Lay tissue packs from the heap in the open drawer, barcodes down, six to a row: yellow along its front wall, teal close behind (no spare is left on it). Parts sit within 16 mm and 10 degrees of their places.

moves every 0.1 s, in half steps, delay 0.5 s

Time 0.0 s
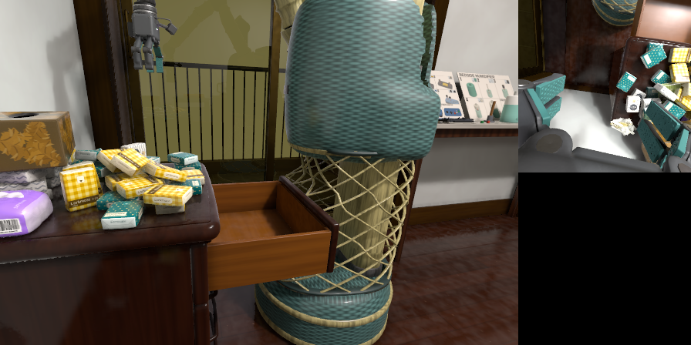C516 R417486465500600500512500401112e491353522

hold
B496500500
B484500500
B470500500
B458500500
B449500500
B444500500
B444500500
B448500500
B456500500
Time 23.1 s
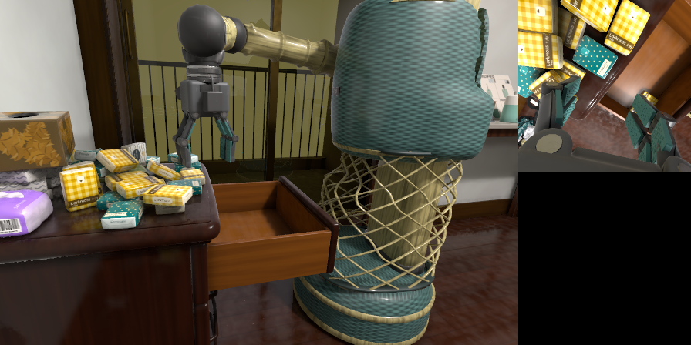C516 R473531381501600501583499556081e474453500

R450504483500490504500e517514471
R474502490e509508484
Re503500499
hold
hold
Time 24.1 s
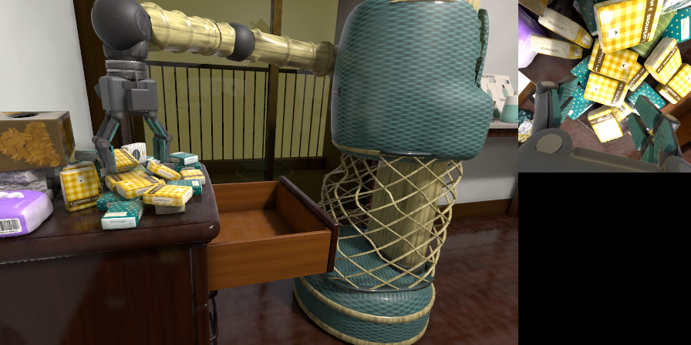C516 R444531372500600500571500571085e481461485

R500530500e497522501
R500516500
hold
hold
R500498500500500500481
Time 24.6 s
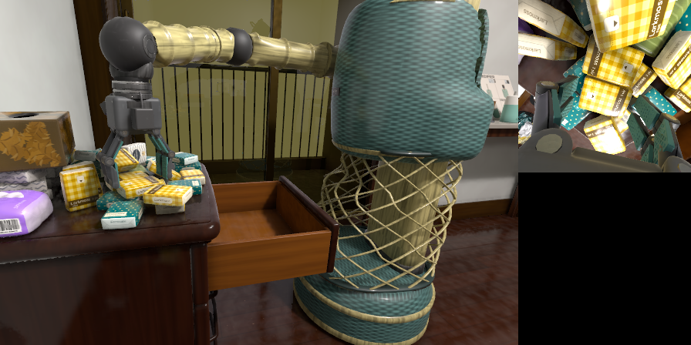C516 R444540372498600499572502569085e480464487

hold
hold
hold
hold
hold
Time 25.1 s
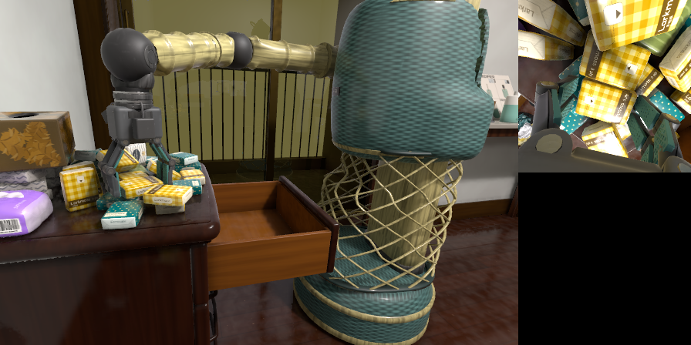C516 R444543372498600499572502569085e480467487

hold
hold
R500498500
R502480501
R502460501
R502446501
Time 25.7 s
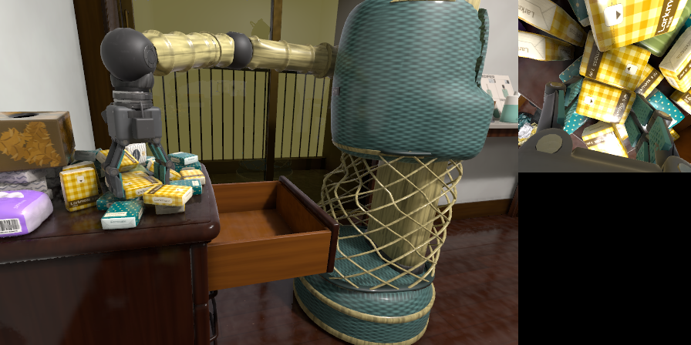C516 R444543372498600499572502569069e480467486

R502446501e499472506
R500464500e500486504
hold
hold
R500500500
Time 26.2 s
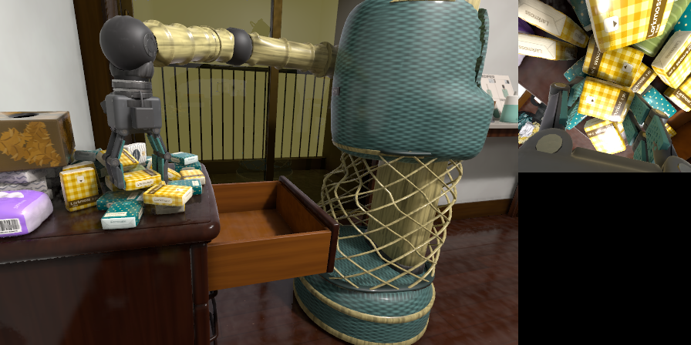C516 R444536372498600499572502569068e480462487

hold
R505500503
R523498513500504500500
R543494525500510500500
R565492535500514500500e477478549
R580492541501516498500e476482558
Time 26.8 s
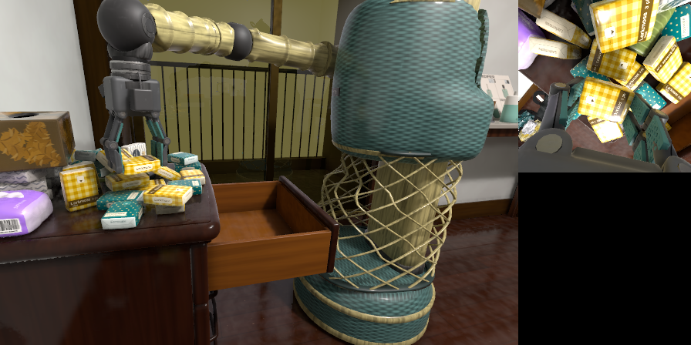C516 R444531372498600499572502569068e480460488

R589494546499516497500e478474554
R593498551499518497500e481474554
R593502551502518497500e486478545
R592514548502518497500e489488535
R591526546502518497500e490498529
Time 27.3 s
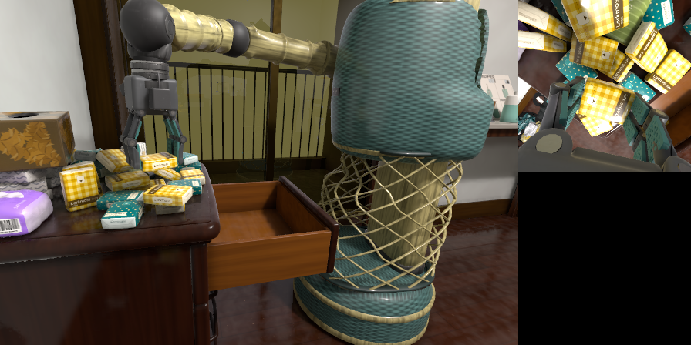C516 R453530377498600499576503564068e476456495

R587538545502518497500e491506523
R582552542502518497500e493514517
R575564538502518497500e494522510
R565572535501516498500e495530504
R560578532501514498500e496534502
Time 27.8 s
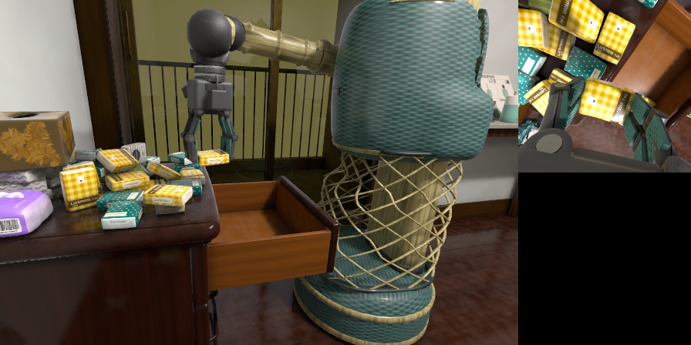C516 R478531390498600499586503551068e471450509

R555582529499512497500e499540495
R550582526501510498500e499540495
R543582525501508498500e500544493
R535586523501506498500e499550495
R528586519
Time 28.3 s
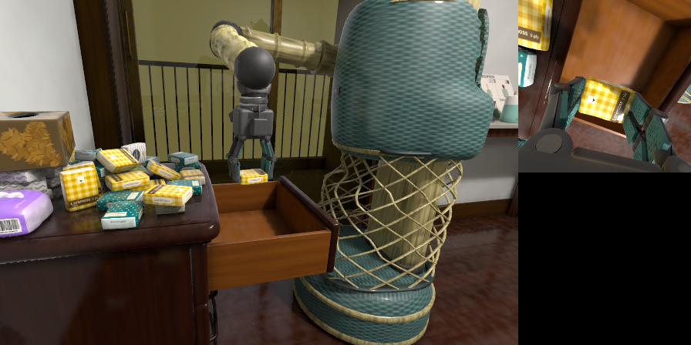C516 R499546401499600500593501536068e469454512

R522582515e503552495
R514574508e503548495
R509566505e504540493
R506552501e505534491
R501532498499500502513
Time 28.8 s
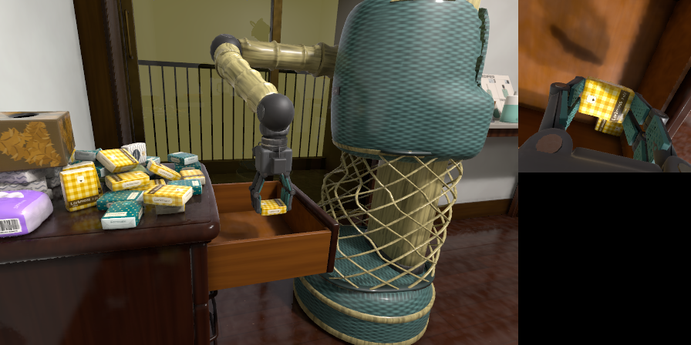C516 R512572409500600500596500527068e470468510

R501518498
hold
hold
R500496500500500496500
R497490501506500482500
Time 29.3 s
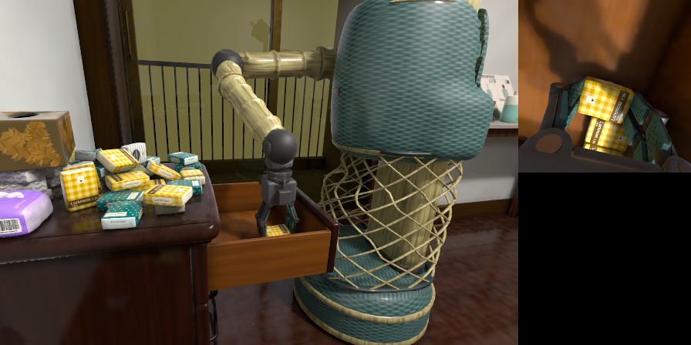C516 R515589411500600500596500527068e471478508

R497484501508500470500e494526527
R500484500509500468500e495534529
R506488501507500476492e498530520
R515494502503500488500e499516509
R517496503500500496484
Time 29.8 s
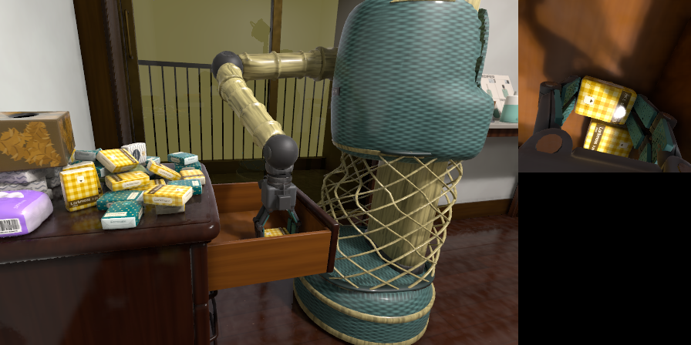C516 R515591410501600500596499527081e471479508

R519498507
R518498506
hold
hold
hold
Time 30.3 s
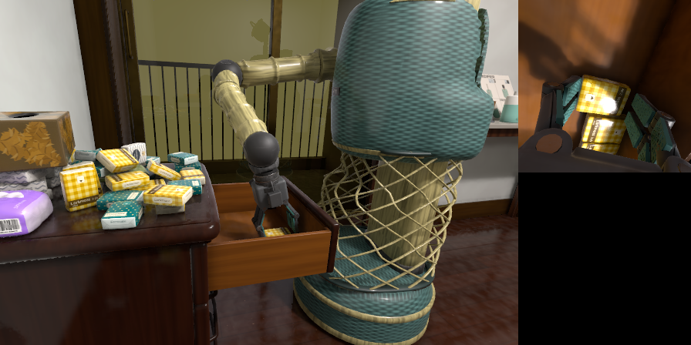C516 R517588411523597506593476526070e470486513

R490484497497500512500
R480466495494500527500e497444489
R471440495491500532500e497420489
R464422495491502527500e496412500
R456410496493510517500e492426521
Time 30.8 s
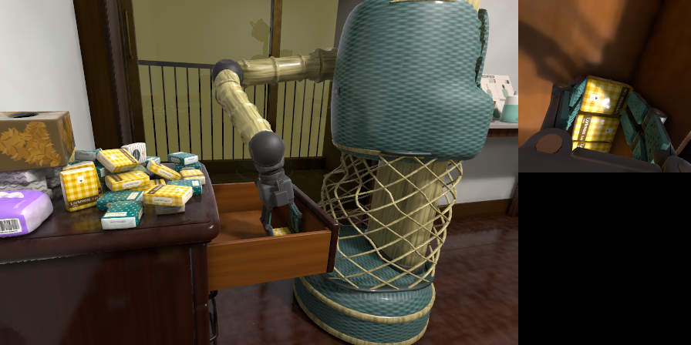C516 R520587412523597506593476526065e470485513

R451408497491520504500e487446546
R438412499486534496500e485464563
R430418497481546493500e484470576
R429426496478554494500e487474575
R427428495476558498500e491474568
